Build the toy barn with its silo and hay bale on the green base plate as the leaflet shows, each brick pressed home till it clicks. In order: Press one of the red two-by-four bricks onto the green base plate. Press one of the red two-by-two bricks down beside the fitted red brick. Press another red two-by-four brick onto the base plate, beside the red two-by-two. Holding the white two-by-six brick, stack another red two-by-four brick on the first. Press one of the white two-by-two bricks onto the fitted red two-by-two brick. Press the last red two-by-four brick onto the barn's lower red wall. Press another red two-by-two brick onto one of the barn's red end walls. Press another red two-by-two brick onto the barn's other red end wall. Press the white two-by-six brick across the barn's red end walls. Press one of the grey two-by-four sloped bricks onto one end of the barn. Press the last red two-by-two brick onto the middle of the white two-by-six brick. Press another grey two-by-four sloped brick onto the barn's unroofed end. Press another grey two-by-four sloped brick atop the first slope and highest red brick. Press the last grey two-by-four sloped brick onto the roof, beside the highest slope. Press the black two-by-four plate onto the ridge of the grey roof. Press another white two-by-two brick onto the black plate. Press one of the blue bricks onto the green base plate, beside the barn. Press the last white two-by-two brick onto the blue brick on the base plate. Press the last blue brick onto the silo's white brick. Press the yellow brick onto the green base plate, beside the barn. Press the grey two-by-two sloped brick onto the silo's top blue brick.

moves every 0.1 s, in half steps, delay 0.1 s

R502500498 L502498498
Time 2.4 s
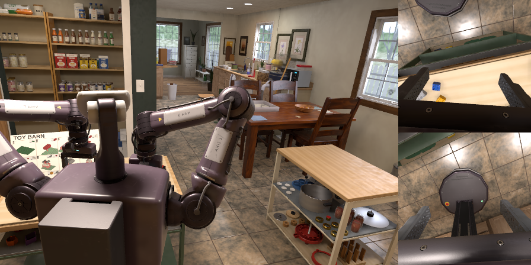C520 R458636461500600500600500497110e529546429 L392636481500600500400500503110e344557423

R502496498 L502496498
R502486498e498488502 L502486498e503488504
R502474498e498474502 L502474498e503474504
R502464498e498464502 L502464498e501464504
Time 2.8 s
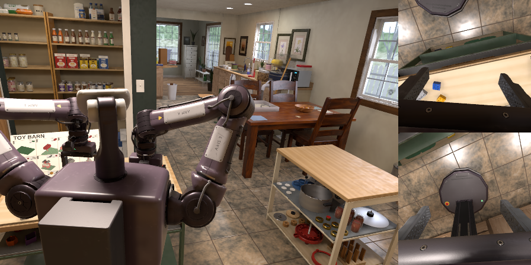C520 R458633462500600500600500497110e529543429 L392633481500600500400500503110e344554422

R501456496e500460500 L501456496e502458502
R502448498e499458496 L502446498e506454499
R502452498e500460498 L502452498e504456501
R502460498e498460502 L504460497e503460504
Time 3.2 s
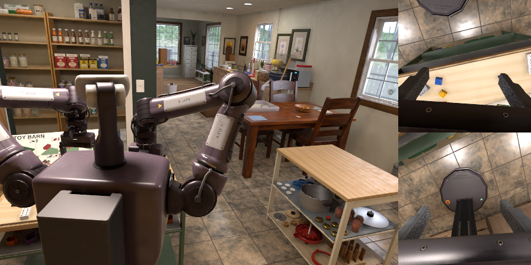C520 R458623461500600500600500497110e529534428 L391623481500600500400500503110e344544422

R502462498e498460502 L502460498e501460504
R502460498e498460502 L502458498e503460504
R502458498e500460502 L502458498e503460504
R504460497e500460502 L502460498e503460504
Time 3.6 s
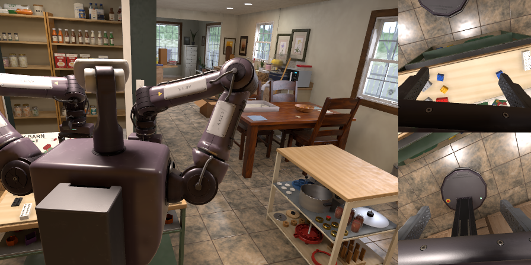C520 R458614462500600500600500497110e529525428 L391614481500600500400500503110e344536422

R504462497e498460502 L504460497e503460504
R502460498e498460502 L504460497e503460504
R502460498e498460502 L502460498e503460504
R502462498e498460502 L501460496e501460504
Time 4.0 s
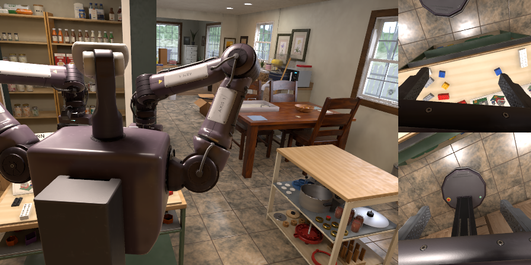C520 R458605462500600500600500497110e529516428 L392605481500600500400500503110e344527422

R501460496e498460502 L501460496e501460504
R501458496e498460502 L502458498e503458504
R502458498e498460502 L502458498e503458504
R502462498e498460502 L502460498e503460504
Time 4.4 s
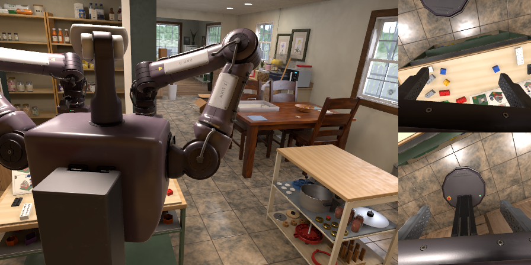C520 R458596461500600500600500497110e529507428 L392596481500600500400500503110e344518422

R502468498e499462506 L502466498e501462506
R504478497e497470509 L502478498e499470508
L502490498
R502498498
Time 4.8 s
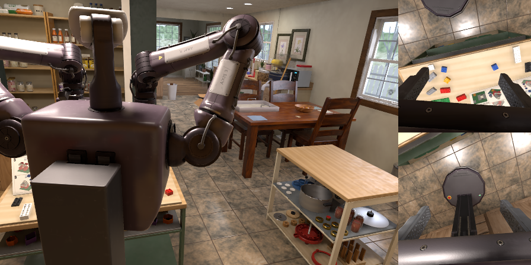C520 R459592461500600500600500497110e529501429 L392591481500600500400500503110e344512423

hold
hold
hold
hold
B503498499
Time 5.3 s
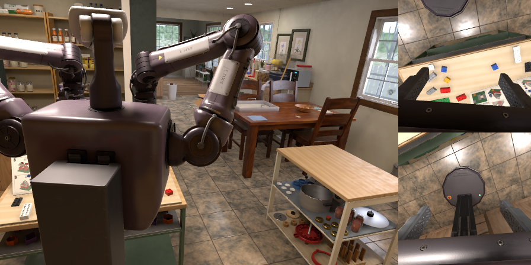C520 R458591461500600500600500497110e529501429 L391591481500600500400500503110e344512422

B509495496
B517491493
B524487491
B530484489
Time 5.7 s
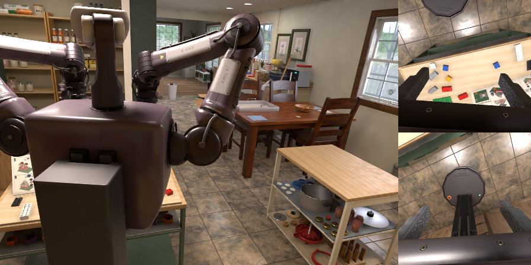C520 R462591465500600500600500496110e534501435 L395591486500600500400500504110e349511432

B535481486
B540478484
B543475483
B546474482
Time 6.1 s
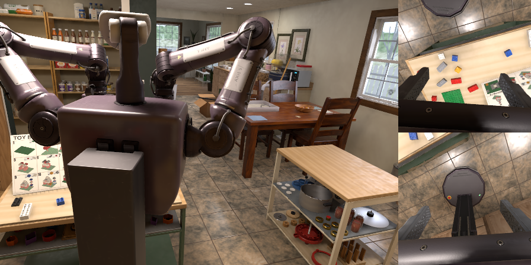C520 R476592482500600500600500491110e546501447 L410591506500600500400500509110e361512453

B548473481
B549472480
B549472480
B548474481
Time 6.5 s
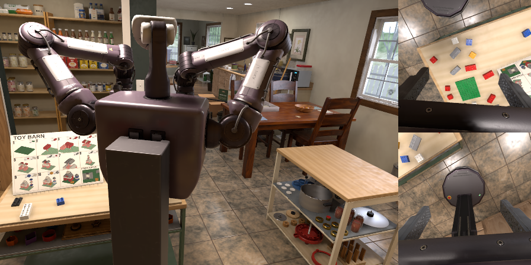C520 R495591501500600500599500485110e563501463 L431591529500600500401500515110e378512479

B546475482
B543476483
B539478485
B534481487
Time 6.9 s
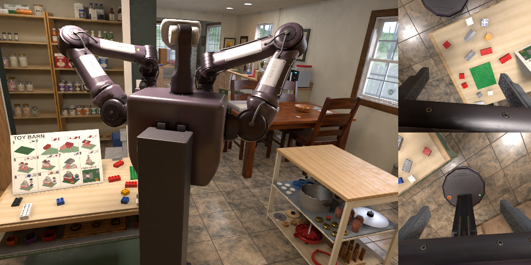C520 R513592518500600500598500480110e578501475 L451591550500600500402500520110e395512502

B528485489
B522488491
B515492494
B508496497
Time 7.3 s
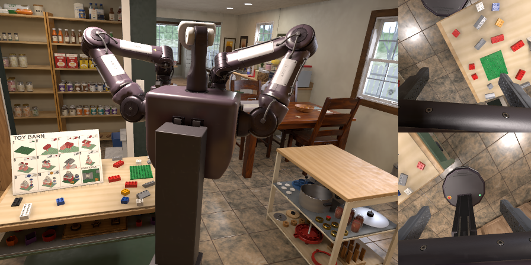C520 R525592528500600500597500477110e587501481 L463591561500600500403500523110e404512513

hold
hold
hold
L502500500
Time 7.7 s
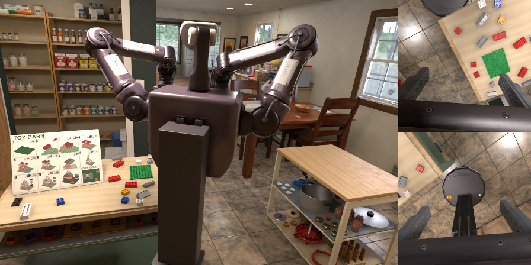C520 R525591528500600500597500476110e587501482 L463591561500600500403500523110e404512514

hold
hold
hold
hold
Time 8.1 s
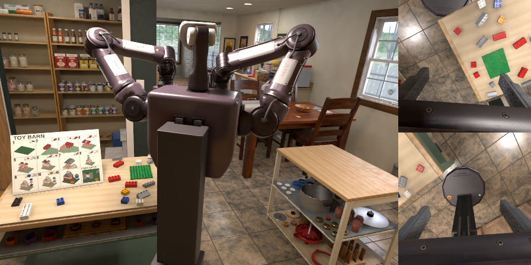C520 R525592529500600500597500476110e587501482 L464591562500600500403500523110e405512514

hold
L481516497500504500460
L462536502500506500460
L442556505500510500460
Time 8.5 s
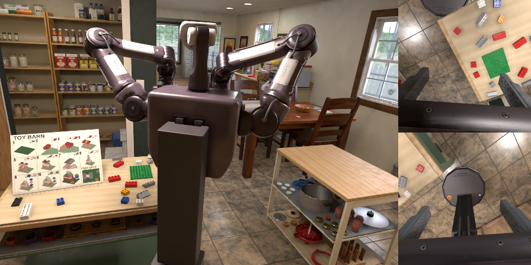C520 R525591528500600500597500476110e587501482 L461594562500600500403500525110e402514514

R500500500 L424570506500514500500e464528488
L415578504500514500460e463530482
L415578504502514502460
L415578504502514502473
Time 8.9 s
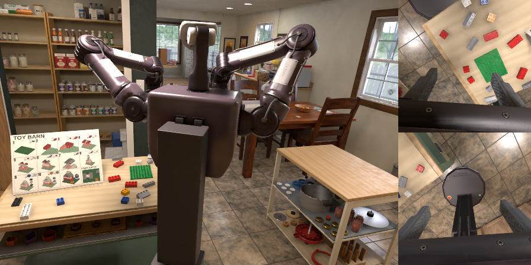C520 R525592529500600500597500476110e587501482 L444610564501600499406501535070e392523511

L416578506502514502500
L416578506500516502500
L414580506500516502500e476538492
L414580508502514502500e483530493
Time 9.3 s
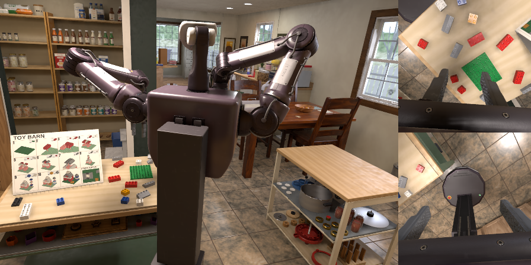C520 R525591528500600500597500476110e587501482 L425628565501600499411501546051e384533508

L414578506502514502500e485526496
L414578506502518500500e490524504
L416578508502522500500
L416578508502534502500
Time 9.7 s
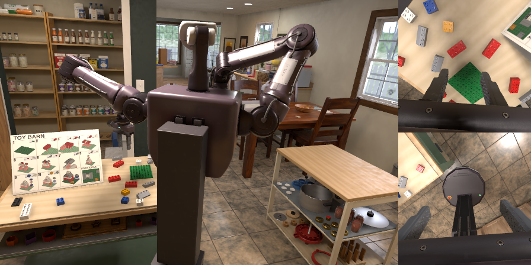C520 R525591528500600500597500476110e587501482 L406647567501600499418501557051e382539508

L423574511500546502500
L449564521500546502500
L474552529502538502500e497550529
L487546531502532502500e504542534
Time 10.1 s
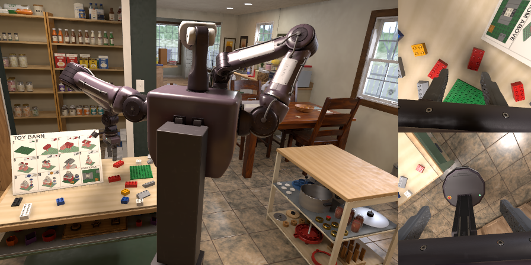C520 R525591528500600500597500476110e587501482 L392663571500600499440501580051e381549514

L494550525502520502500e511534541
L501556518e520518549
L504558513e532506562
L506558509e539504565
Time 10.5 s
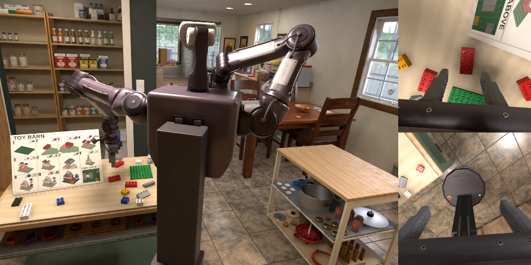C520 R525591528500600500597500476110e587501482 L390675577499600500450500587051e385553524

L505552503e533512551
L504536499e517518528
Le506512511
hold
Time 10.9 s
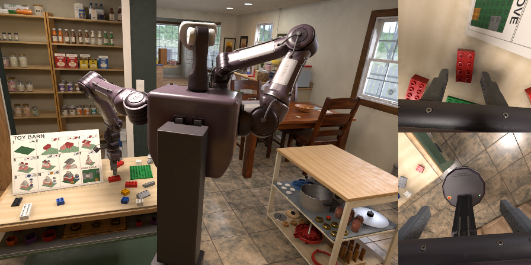C520 R525592529500600500597500476110e587501482 L391686578499600500450500587051e389555531

L501496496
hold
hold
hold
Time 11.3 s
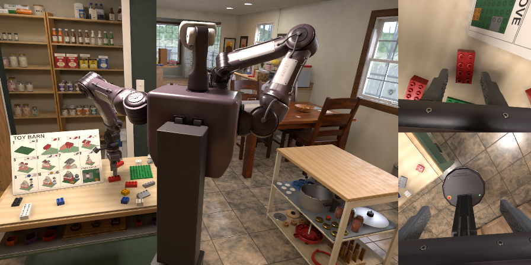C520 R525591528500600500597500476110e587501482 L391685578500600500450500587051e389555531

L501496496
hold
L501496496
hold
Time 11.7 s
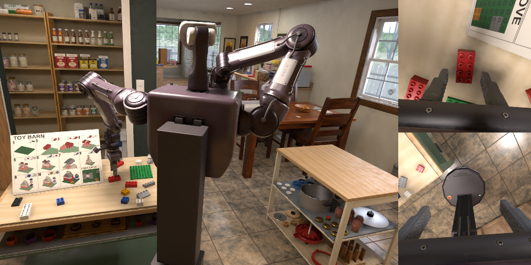C520 R525591528500600500597500476110e587501482 L391685578499600500450500587051e389555531

hold
L520498489500508498500
L543498479500516498500
L565498467500524500500
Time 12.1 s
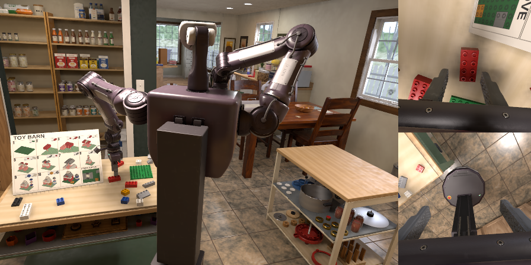C520 R525591528500600500597500476110e587501482 L395685576501600500455500589051e389555530

L582498458500532502500
L588502453500534500500
L582506458500530500500
L560512468500522500500
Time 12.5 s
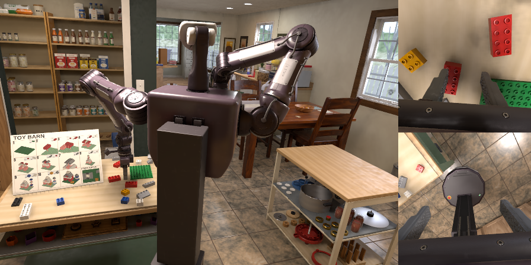C520 R525591528500600500597500476110e587501482 L414686567500600500478500598051e392553534

L535516480500512498500
L515512491500506498500
hold
hold
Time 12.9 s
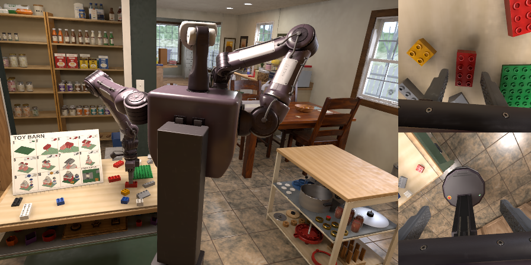C520 R525591529500600500597500476110e587501482 L418689565500600500484501599051e394554536

hold
L489466480e481482473
L476438463e464460443
L470436452e479442449
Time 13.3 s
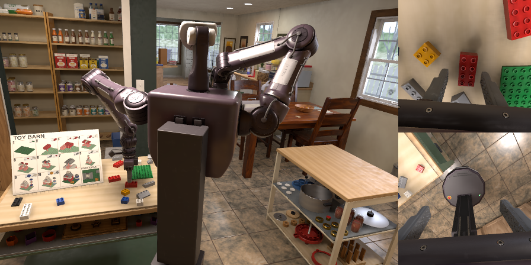C520 R525592529500600500597500476110e587501482 L416682561501600500484500599051e389549529

L462444441e502422463
L455448436500500502500e513420466
L450454429e514428461
L452464431e513442466
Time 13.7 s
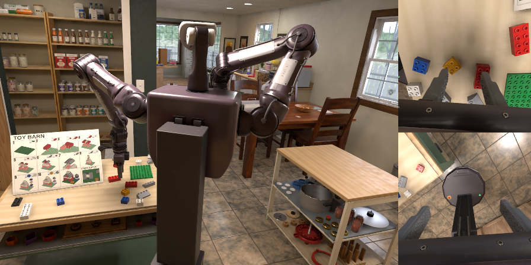C520 R525592528500600500597500476110e587501482 L406671547500600500484500599051e391532520

L473482460e508470485
L492496487
L499500496
hold
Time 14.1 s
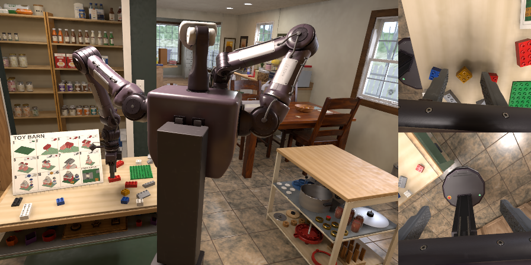C520 R525591528500600500597500476110e587501482 L402669542500600500484500599051e392528518

hold
L502498500500498500500
L499502504502498502500e486514490
L496508513504496501500e472528480
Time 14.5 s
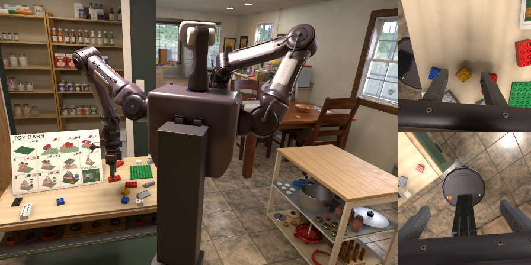C520 R525592528500600500597500476110e587501482 L402669543500600500483500599051e391529517

L493512519504494501500e466538475
L494514525505494503500e461550472
L501518528505496503500e459564470
L509520529503496504500e461576474
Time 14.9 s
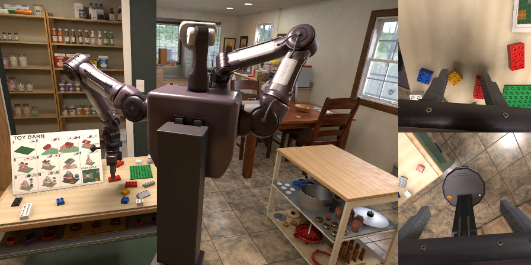C520 R525591528500600500597500476110e587501482 L401673549498600504479496598051e382540511

L517520530500496502500e466586477
L526518532e473592484
L533516531500500500500e483594493
L539514530498504498500
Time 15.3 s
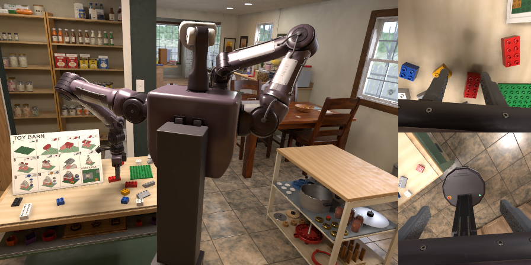C520 R525591528500600500597500476110e587501482 L406678556498600503478496597051e376559507

L543512527496506499500
L542506523496506499500
L540502520498506498500
L531500513500504498500e510542513
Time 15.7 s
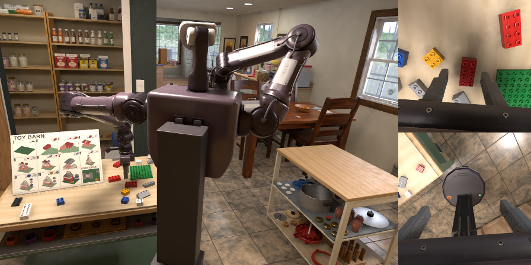C520 R525591529500600500597500476110e587501482 L415680562500600500482500598051e377575509

L519498507500504500500e508524511
L509498503
hold
hold
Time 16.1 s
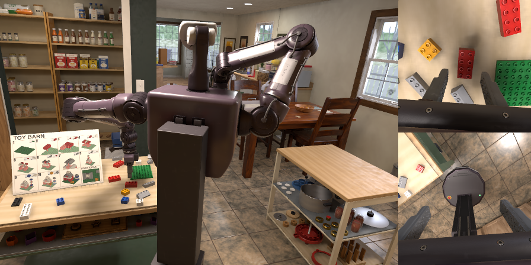C520 R525591528500600500597500476110e587501482 L417680564500600500484500599051e378578510

L502500498
L502516500
L502534502
L504540501
L504536499500500498500
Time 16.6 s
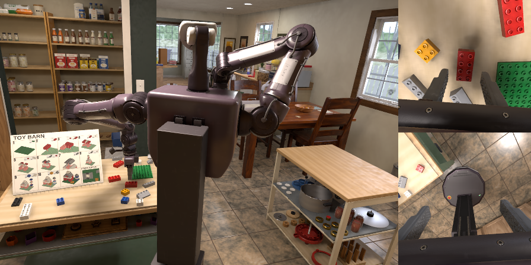C520 R525591528500600500597500476110e587501482 L418685564500600500484500599051e379583511

L502520498
hold
hold
L501514496
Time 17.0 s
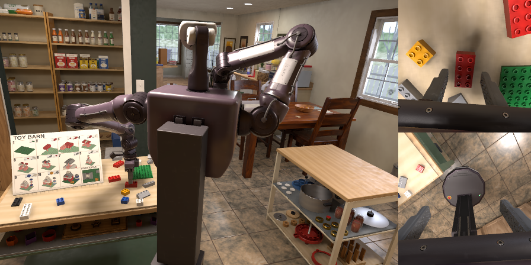C520 R525591528500600500597500476110e587501482 L418689565501600500484500599051e380585511

L502530498500498502500
L502530498
L502522498502500500460
L501512496502500500460
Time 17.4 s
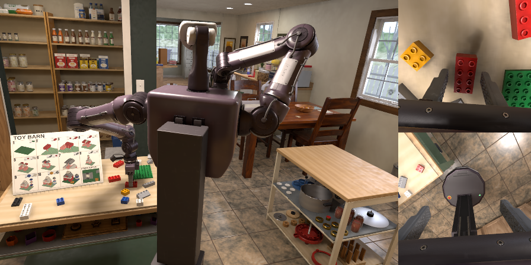C520 R525591528500600500597500476110e587501482 L418695565500600500483500599051e381589511

L501502496500500500460
hold
hold
L502498498500500502461
